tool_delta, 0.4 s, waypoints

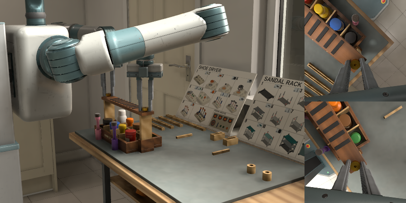R -31 355 1504, -1 100 0, 99 1 -16, 26. L -199 354 1785, 1 100 0, -99 1 15, 26. Base. Camera 541, 0 22 98, 100 1 0

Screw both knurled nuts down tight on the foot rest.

R500500501500501617490 L500501500500500618490 B500500500
